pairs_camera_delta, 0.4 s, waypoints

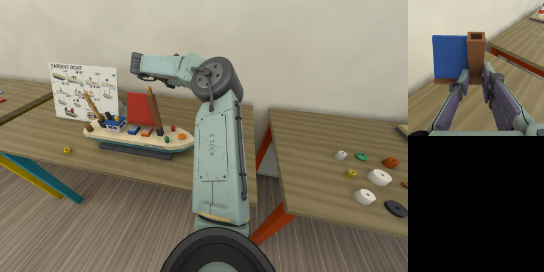R -40 -245 685, 77 4 64, 49 60 -63, 21. Base. Head 12 44. Camera 1333, 0 -72 -70

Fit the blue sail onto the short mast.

position x=-136 y=+2 z=-63 rotation rx=+0.1 ry=-13.3 rz=-13.0 grip=-21 | base forward=+0 left=+0 turn_left=+0.0
